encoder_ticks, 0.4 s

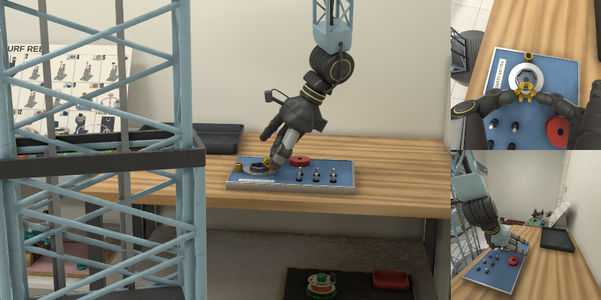R joints 70 80 13 88 10 35 -61, 424 -428 48, 14 47 -87, 97 -24 3, 33, tips 0 -30 158, 30 124 158, 0 27 160, -30 124 158. Torso joints 839. Camera -1277 19 580, 94 -18 -28, -19 -98 -1
2844,2963,2200,3045,2157,2446,1357,33,0,-30,158,30,124,158,0,27,160,-30,124,158,839

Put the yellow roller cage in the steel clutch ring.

2843,2954,2200,3057,2157,2437,1358,18,0,-28,157,30,110,168,0,23,158,-30,110,168,839
